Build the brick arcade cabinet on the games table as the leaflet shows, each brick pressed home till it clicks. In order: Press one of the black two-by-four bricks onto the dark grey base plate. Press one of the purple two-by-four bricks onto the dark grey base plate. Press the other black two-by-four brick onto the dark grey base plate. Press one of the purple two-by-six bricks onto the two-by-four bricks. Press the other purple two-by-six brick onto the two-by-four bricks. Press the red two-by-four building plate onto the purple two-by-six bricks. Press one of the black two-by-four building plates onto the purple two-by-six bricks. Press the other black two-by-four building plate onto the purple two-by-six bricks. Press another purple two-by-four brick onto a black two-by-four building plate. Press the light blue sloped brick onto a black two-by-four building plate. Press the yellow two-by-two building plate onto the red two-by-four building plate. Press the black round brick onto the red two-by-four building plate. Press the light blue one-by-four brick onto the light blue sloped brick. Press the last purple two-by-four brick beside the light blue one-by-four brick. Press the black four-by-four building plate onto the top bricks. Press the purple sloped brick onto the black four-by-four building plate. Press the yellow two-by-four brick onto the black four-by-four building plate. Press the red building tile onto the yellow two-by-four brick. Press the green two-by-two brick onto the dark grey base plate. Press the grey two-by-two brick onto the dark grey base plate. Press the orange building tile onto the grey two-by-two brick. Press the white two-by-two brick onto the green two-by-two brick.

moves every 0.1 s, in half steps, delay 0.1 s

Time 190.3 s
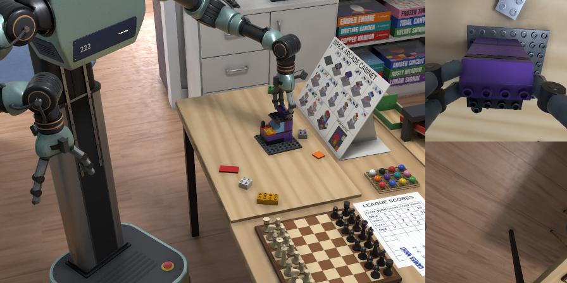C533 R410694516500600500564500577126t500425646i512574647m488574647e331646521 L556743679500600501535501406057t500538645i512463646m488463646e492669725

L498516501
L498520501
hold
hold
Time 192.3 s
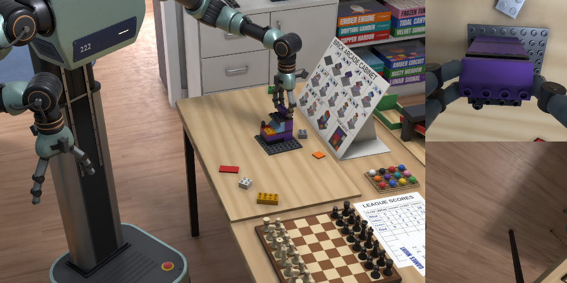C533 R410694516500600500564500577126t500425646i512574647m488574647e331646521 L556741679499600501535501406057t500537645i512463646m488463647e493668725

L498502501499500498500
L498506501
L498508501499498498500
L498508501
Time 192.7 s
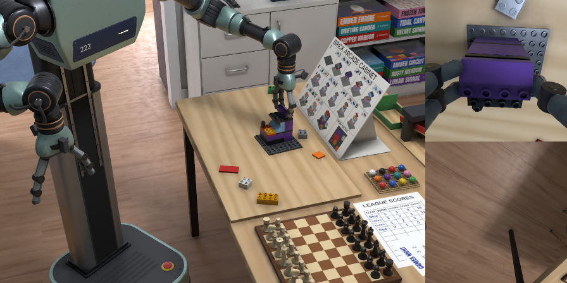C533 R410694516500600500564500577126t500425646i512574647m488574647e331646521 L556743679499600500535500406057t500537645i512463646m488463647e493668725

L498508501
L498512501
L498514501500500500500
L500518503
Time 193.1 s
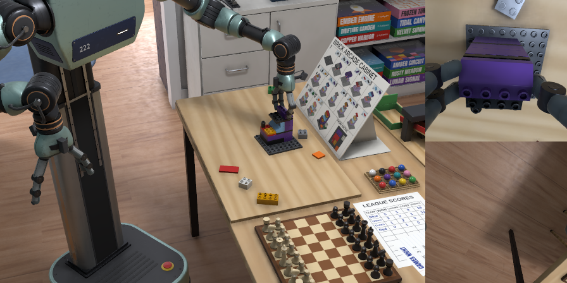C533 R409694515500600500564500577126t500425646i512574647m488574647e331646521 L556743679500600500535500406057t500537645i512463646m488463647e492669724

L500518503
hold
L500506503
L500500503
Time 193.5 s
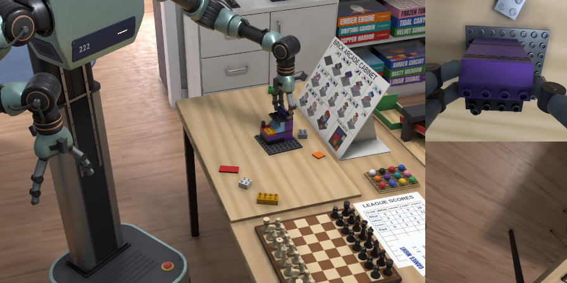C533 R409694515500600500564500577126t500425646i512574647m488574647e331646521 L556744679500600500535500406057t500537645i512463646m488463647e492670724

L498500501
hold
hold
L498506501
L498514501
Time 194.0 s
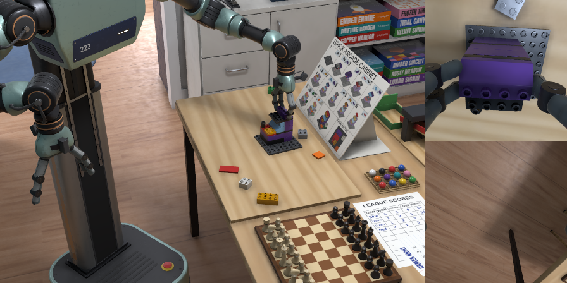C533 R410694516500600500564500577126t500425646i512574647m488574647e331646521 L556744679500600500535500406057t500537645i512463646m488463647e492669724

L498524501
L498532501
L497532502
L497526502
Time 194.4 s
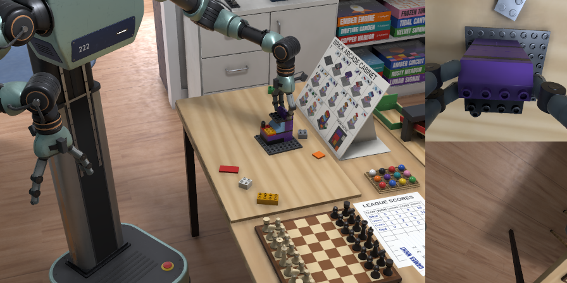C533 R409694515500600500564500577126t500425646i512574647m488574647e331646521 L556745679501600501535500406057t500537644i512462646m488462646e492671723

L497512502
L497498502
L497498502
L496498501
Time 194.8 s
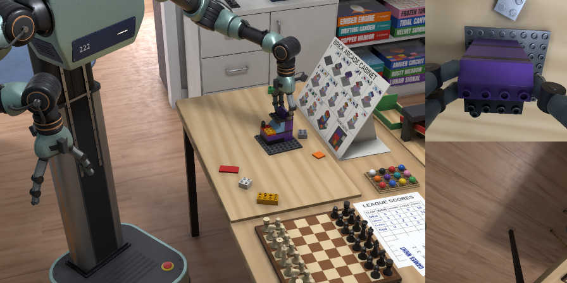C533 R410694516500600500564500577126t500425646i512574647m488574647e331646521 L556744679500600500535500406057t500537645i512463646m488462647e492670724

hold
hold
hold
hold
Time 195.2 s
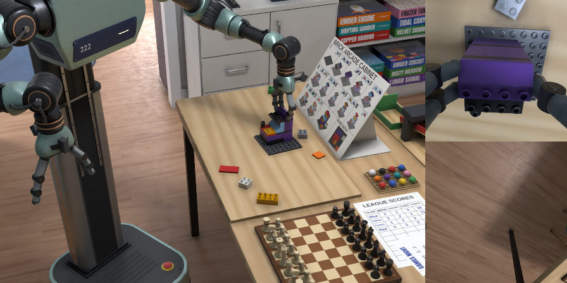C533 R410694516500600500564500577126t500425646i512574647m488574647e331646521 L556744679500600500535500406057t500537645i512463646m488462647e492670724

L498496501t500487498i500511499m500511499
L498494501t500501500i500501500m500501500
Lt500501500i500499500m500499500
L498492501t500502500i500497500m500497500
L498480501t500502500i500496500m500496500
L497466500500502500500t500506500i500494500m500494500
